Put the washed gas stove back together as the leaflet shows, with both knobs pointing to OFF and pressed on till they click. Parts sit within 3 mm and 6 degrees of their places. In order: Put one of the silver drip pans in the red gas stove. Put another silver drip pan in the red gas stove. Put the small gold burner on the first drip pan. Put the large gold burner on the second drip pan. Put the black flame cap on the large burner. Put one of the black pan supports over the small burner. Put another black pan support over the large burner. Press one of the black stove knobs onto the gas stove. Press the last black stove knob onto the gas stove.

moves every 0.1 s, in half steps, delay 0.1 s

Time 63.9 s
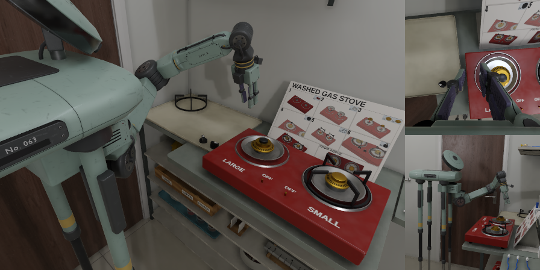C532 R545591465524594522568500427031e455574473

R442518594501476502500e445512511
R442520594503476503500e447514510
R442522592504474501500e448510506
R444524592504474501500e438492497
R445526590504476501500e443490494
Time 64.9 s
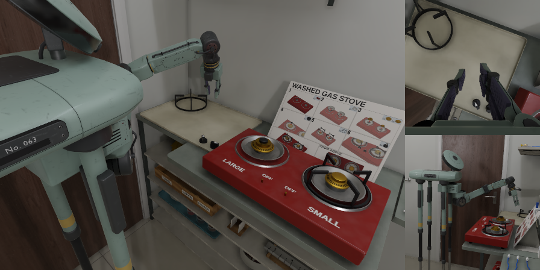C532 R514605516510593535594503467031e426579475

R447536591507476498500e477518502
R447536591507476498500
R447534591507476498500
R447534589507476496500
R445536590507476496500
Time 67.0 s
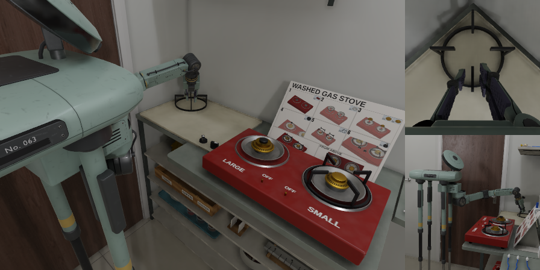C532 R489632559498589546600500505031e419595478

R500514500
hold
hold
hold
hold
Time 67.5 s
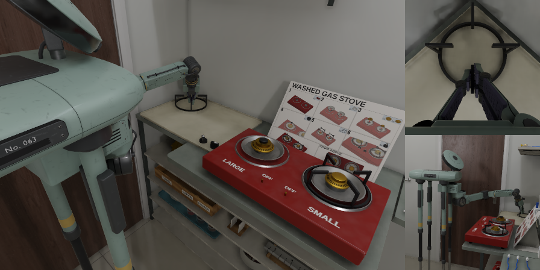C532 R489635559498589546600500505006e419597478

hold
hold
R502478492500502500500
R507456481498506501500e501472496
R518442453495518503500e490462491
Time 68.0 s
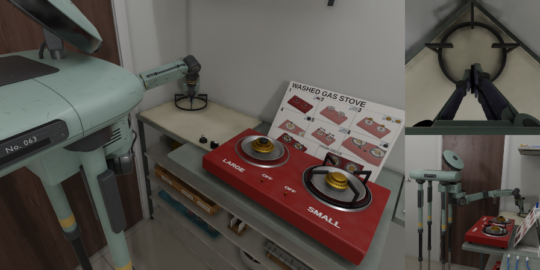C532 R490633558498589546600500504005e418596478

R528440425493530504500
R533450407493534504500
R537462400491536504500
R538470397491536504500
R539472395491536502500e491490495
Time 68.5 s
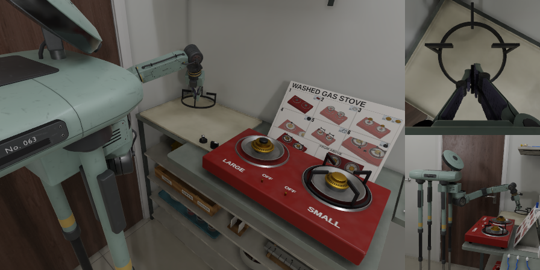C532 R498620536507592538597503476005e415589476

R539474393493538502500e493490496
R537474394494538500500e497490497
R539474395494538498500e501492498
R538474397496536499500e506494500
R541474395496536499500e512494501
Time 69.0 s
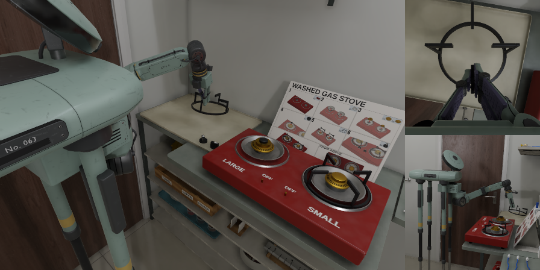C532 R508613507518594528583501444005e413587475

R540474397497538497500e518494503
R543474394499538498500e521498506
R543476394499538496500e527496506
R545478394500538494500e532494505
R546478399500536494500e538496507
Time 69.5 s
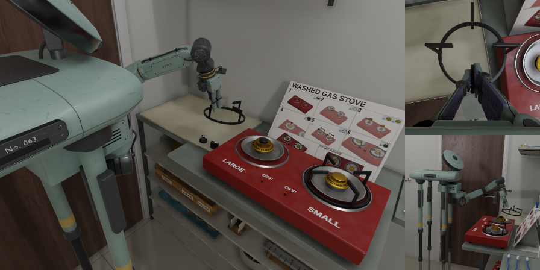C532 R519606479528594519558499419005e418585476

R548478399500536494500e546496507
R551482402502536492500e550496506
R557486404503536490500e557496504
R564490406503538490500e566494502
R567504413503536490500e568504503
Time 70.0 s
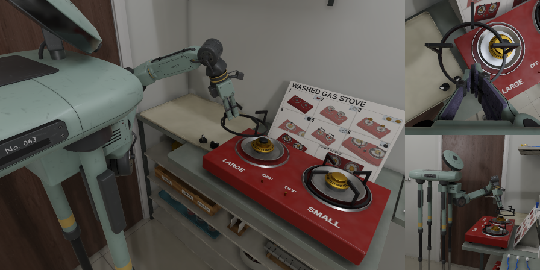C532 R533602452538592509527498404005e431583477

R566518423505534489500e563516504
R545530451505526491500e538524505
R524536474502518492500e513528506
R509524492
hold
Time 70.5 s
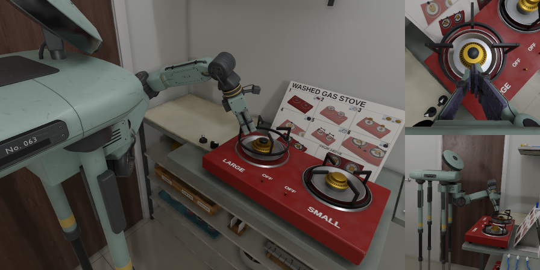C532 R545608437546589501503500400005e444587478

hold
hold
R500512500501502498500
R500528500
R500532500501502498500
R499526502
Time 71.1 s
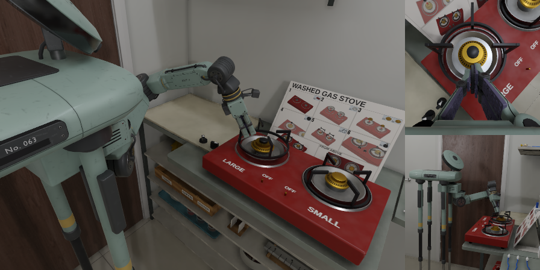C532 R545612437546589501502500400005e444590479

R498524499
R500520500
hold
hold
hold
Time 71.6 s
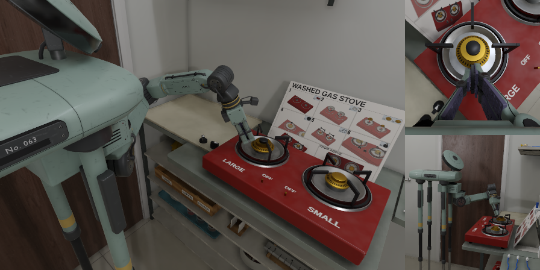C532 R545618438546589501501500400005e443594479

R500502500500500500520
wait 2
R500498500
R498478499e501488498
R498456501498498499525e499474496
R495442509493490502500e500466494
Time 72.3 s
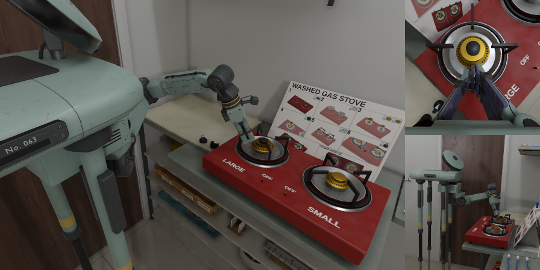C532 R545616438546589501501500400014e443593479

R490442520488478505500e498462491
R481460538485462508500
R469480558480450511500
R456506564478444512500
R451526561479444515500e452502501
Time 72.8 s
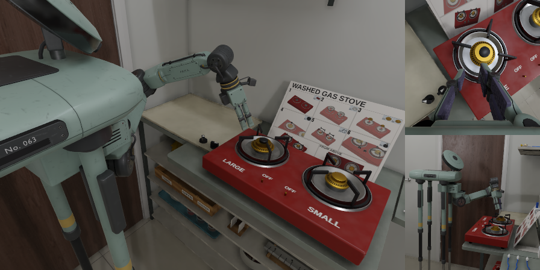C532 R541604446541591502528489405032e440585478

R447538555481444515500e451500498
R445542553483442516500e451498496
R446544549483442516500e457500496
R447546547485442516500e462500495
R447544545487442517500e466498494
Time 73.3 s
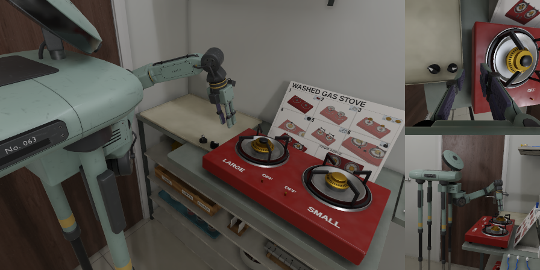C532 R527614461526596503575481437032e427586477

R447544545489442518500e469496493
R448546543491442518500e473498494
R449544539491444518500e477494493
R455538535493452517500
R462532531496460515500
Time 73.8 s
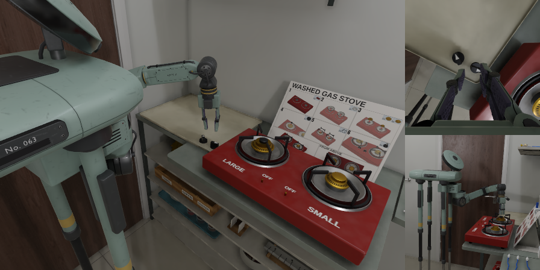C532 R512626473509600502599491487032e419585476

R475522522497472510500
R483514514498482506500
R492506506499492504500
R498502501
hold
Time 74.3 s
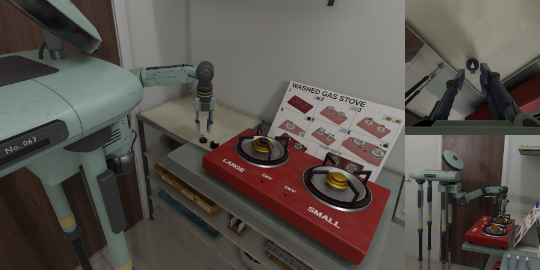C532 R506632478500600500599500511032e416586475

hold
R501514498500498500500
R502528499500496500500
R502534499500496500500e498508501
R500534500
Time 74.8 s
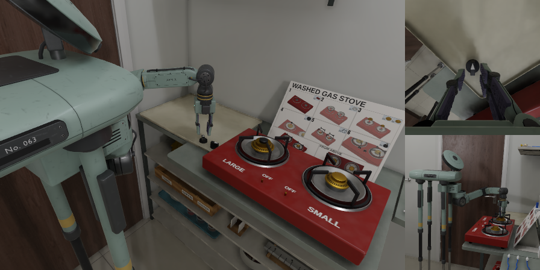C532 R506636478500600500599500513032e417587476

R500532500
R500526500501500498468
R500516500
hold
hold
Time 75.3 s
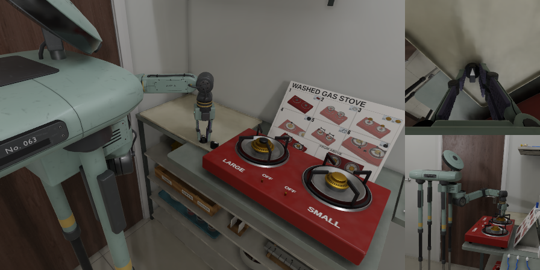C532 R506642478500600500599500514025e416590476

R500500500
hold
hold
hold
hold
